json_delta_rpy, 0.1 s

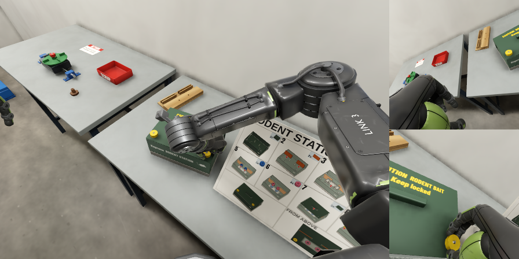R 429 -118 116, 1 0 -100, 55 -84 1, 17, tips 9 30 123, 25 61 124, 6 64 125, -10 43 56, -22 42 51. L 433 331 334, 0 1 -100, -94 34 0, 11, tips 15 -29 124, 15 -65 126, 6 -44 74, -10 -40 66, -21 -39 59. Base. Camera 99 -12 627, 64 -13 -76, -20 -98 0

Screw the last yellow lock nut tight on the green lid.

{"right": {"position": {"x": -0.9, "y": -0.2, "z": -0.1}, "rotation": {"roll": 0.1, "pitch": 0.0, "yaw": -0.6}, "grip": 0.03}, "base": {"forward": -0.1, "left": -0.1, "turn_left": 0.0}}
